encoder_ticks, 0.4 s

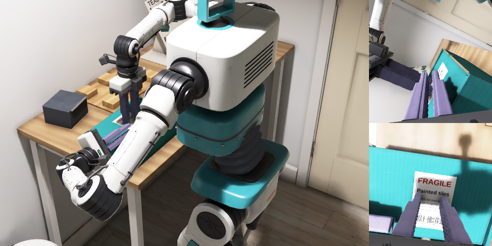R joints 86 7 -95 102 -95 86 -83, 352 42 110, 0 0 -100, -2 -100 0, 35. L joints 4 61 -39 103 -27 61 8, 309 115 123, -2 -100 -2, -55 3 -83, 8. Torso joints 369. Base. Camera -590 1180 1106, 44 -69 -57, -84 -54 0
3032,2125,970,3207,970,3022,1099,35,2092,2744,1599,3221,1740,2739,2144,8,369,0,0,2048

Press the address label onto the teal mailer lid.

3032,2125,970,3207,970,3022,1099,35,2059,2750,1664,3163,1756,2825,1968,9,369,0,0,2048
